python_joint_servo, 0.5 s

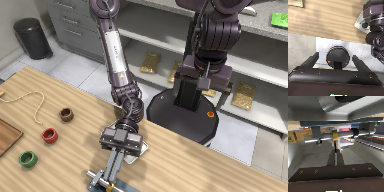R joints 68 15 -121 57 42 -37 -90, 753 -46 94, 98 19 -1, -19 98 0, 5. L joints 110 24 -108 97 -79 17 161, 486 86 172, 0 0 -100, 0 -100 0, 110. Torso joints 760. Camera 869 102 610, -58 -27 -77, -42 91 0
right.servo_j([1.182, 0.262, -2.111, 0.996, 0.732, -0.649, -1.572])
right.gripper.move(0.005)
left.servo_j([1.926, 0.426, -1.881, 1.691, -1.374, 0.297, 2.815])
left.gripper.move(0.110)
torso.move(0.760)

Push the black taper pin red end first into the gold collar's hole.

right.servo_j([1.169, 0.251, -2.114, 0.970, 0.737, -0.642, -1.566])
right.gripper.move(0.000)
